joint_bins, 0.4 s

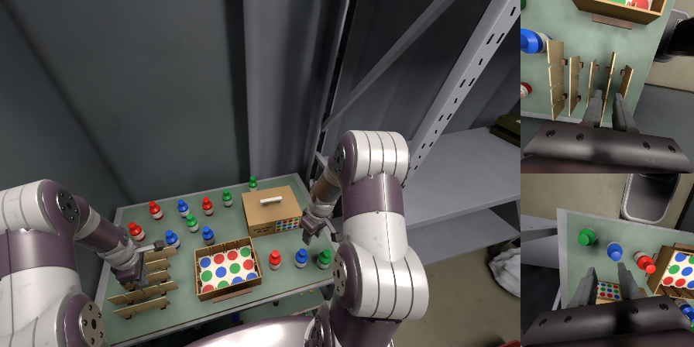R joints 18 15 30 111 0 24 -39, 366 -289 201, 0 0 -100, -36 93 0, 38. L joints 14 25 30 106 0 19 77, 388 268 154, 0 0 -100, -100 -1 0, 22. Torso joints 794. Base. Camera 23 -20 875, 70 -18 -69, -25 -97 0

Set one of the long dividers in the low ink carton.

128 128 128 128 128 128 128 102 129 143 134 120 128 115 128 60 128 128 128 128
